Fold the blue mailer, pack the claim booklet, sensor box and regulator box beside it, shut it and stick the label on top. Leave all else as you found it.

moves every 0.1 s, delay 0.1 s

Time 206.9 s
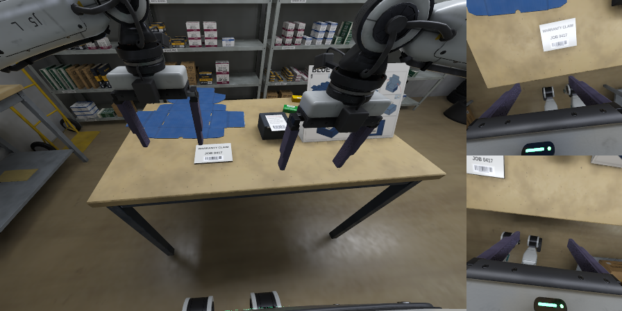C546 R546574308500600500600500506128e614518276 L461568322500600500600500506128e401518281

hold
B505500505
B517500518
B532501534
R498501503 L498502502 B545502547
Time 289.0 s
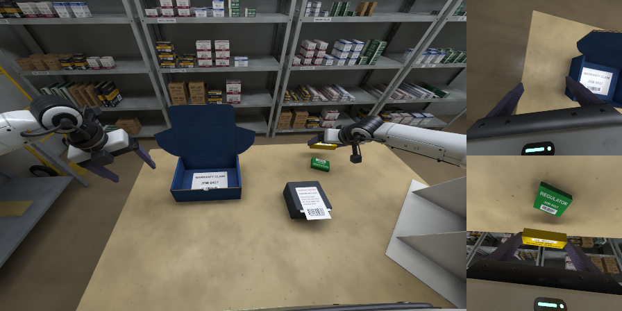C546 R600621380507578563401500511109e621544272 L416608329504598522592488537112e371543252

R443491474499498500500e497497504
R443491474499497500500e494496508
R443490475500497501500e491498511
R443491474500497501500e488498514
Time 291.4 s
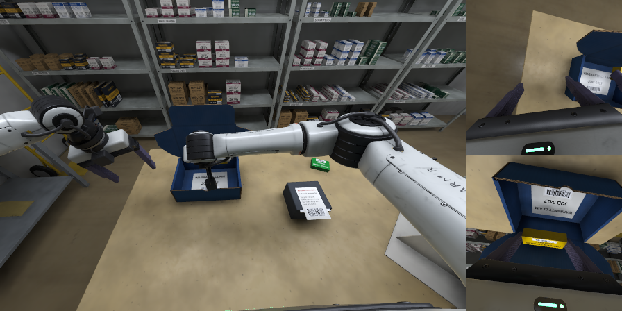C546 R480610349496578563400499495109e557547301 L416608329504598522592488537112e371543252

R501537500
R500544500
R499541500e493518496
R500533500
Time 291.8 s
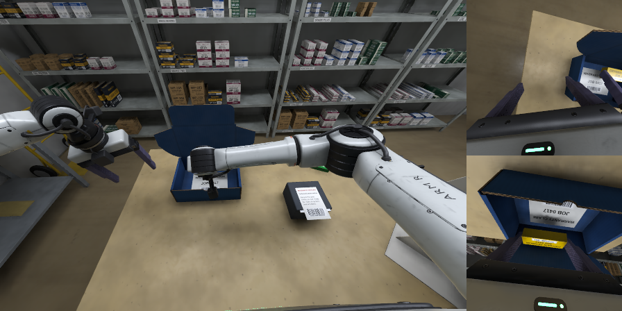C546 R481623349497578563400499495109e556555299 L416608329504598522592488537112e371543252

R500524499
R500512500
hold
R501500500
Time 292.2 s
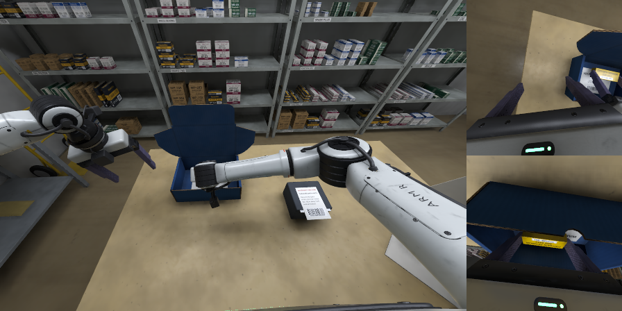C546 R480634349496578563400499495109e554559298 L416608329504598522592488537112e371543252

hold
R501500500500500500512
hold
hold
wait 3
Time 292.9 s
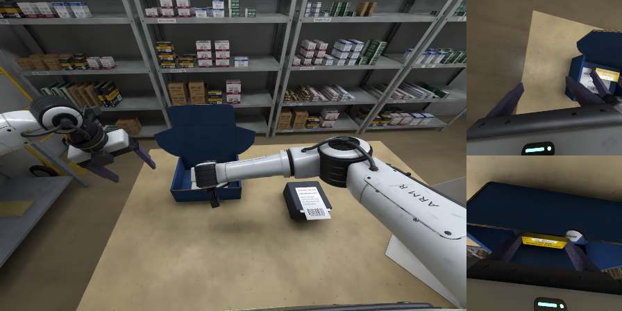C546 R481634349496578563400499495113e554559298 L416608329504598522592488537112e371543252

hold
hold
R500496500
R500474500
R501451500
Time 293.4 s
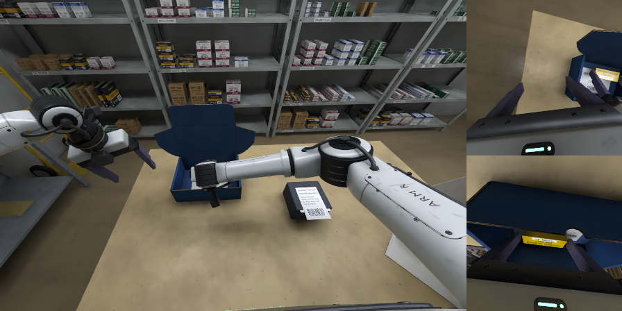C546 R481632349496578563400499495121e555559298 L416608329504598522592488537112e371543252

R508443501499501500500
R520451502497502500500
R539473505495504500500
R554495506494506500500e546491497
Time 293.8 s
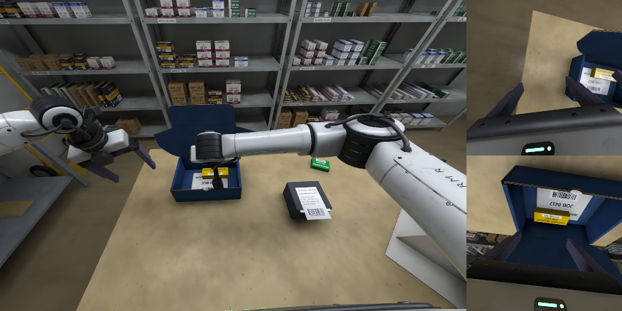C546 R487610350497579561400498497121e561548301 L416608329504598522592488537112e371543252

R561506507493506501500e550495493
R562508507493506501500
R562508506493506501500
R562508506492506501500
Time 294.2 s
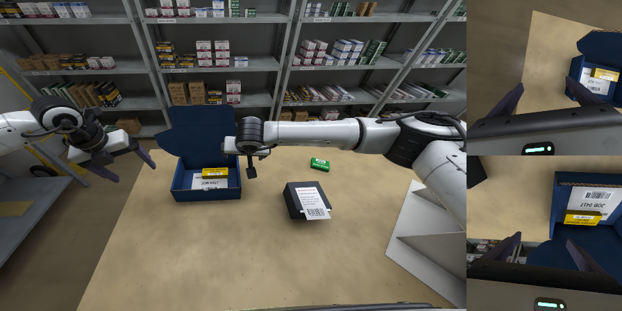C546 R513613353501585553400497506121e582546298 L416608329504598522592488537112e371543252

R562508506492506501500
R562507506493506500500
R561507506493506500500e532496481
R561507506493506501500e530495480
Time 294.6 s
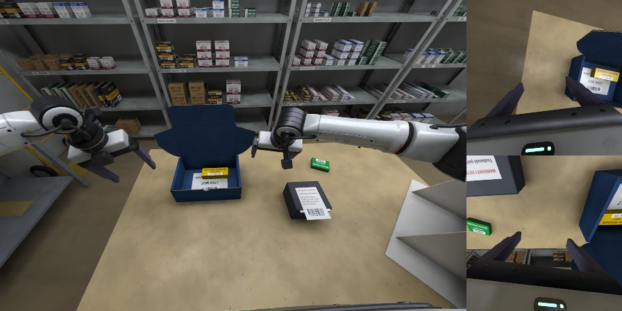C546 R540616355504590543401497515121e600546290 L416608329504598522592488537112e371543252

R561507507493506501500e526495481
R562507507493506500500
R561507506493506501500
R561507505493506501500
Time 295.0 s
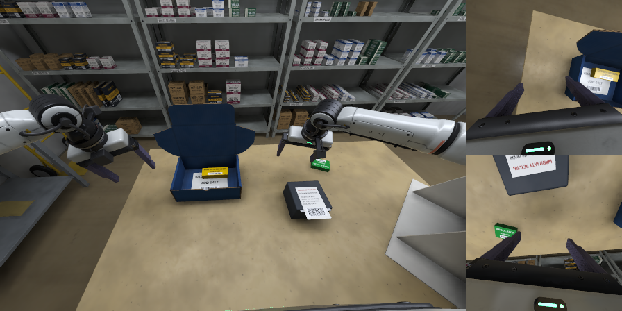C546 R567618358506594533403498524121e612543282 L416608329504598522592488537112e371543252

R558506506493506500500
R554506506494506500500
R547505505495505500500
R539504503496504500500
